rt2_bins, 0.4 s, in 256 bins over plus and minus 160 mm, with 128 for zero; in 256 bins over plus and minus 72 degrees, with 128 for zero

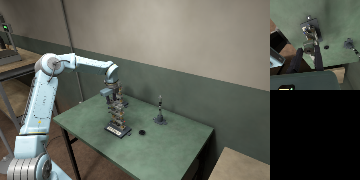R 609 133 205, 1 1 -100, 99 -11 1, 33. Base. Camera -26 -592 767, 67 58 -47, 63 -77 -5

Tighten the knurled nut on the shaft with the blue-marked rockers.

0 124 137 128 126 128 210 137 128 128 128
